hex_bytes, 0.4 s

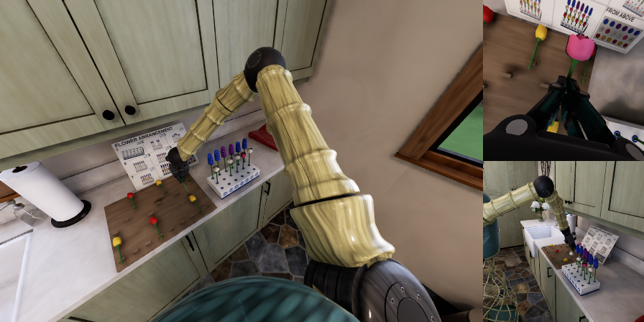R -340 641 629, -28 90 33, 77 0 64, 5. Base. Camera 769, 0 64 77, 100 0 0

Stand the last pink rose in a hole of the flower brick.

5B59D05E1800AE77F2FFF800800800
